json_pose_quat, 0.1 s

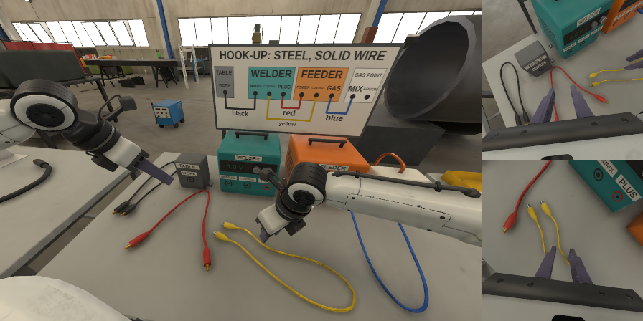R 427 78 81, 14 21 -97, 83 -55 0, 33. L 370 391 230, 47 -7 -88, -15 -99 0, 40. Base. Head 26 35. Camera 150 38 527, 74 36 -57, 43 -90 0
{"right": {"position": [0.427, 0.078, 0.081], "rotation": [0.061, -0.873, -0.470, -0.112], "gripper": 0.033}, "left": {"position": [0.370, 0.391, 0.230], "rotation": [0.016, 0.966, -0.074, 0.247], "gripper": 0.040}, "base": [0.000, 0.000, 0.000], "head": [0.446, 0.603]}

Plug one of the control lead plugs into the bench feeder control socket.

{"right": {"position": [0.432, 0.126, 0.079], "rotation": [0.093, -0.806, -0.570, -0.127]}, "left": {"position": [0.370, 0.392, 0.230], "rotation": [0.017, 0.966, -0.074, 0.246]}}
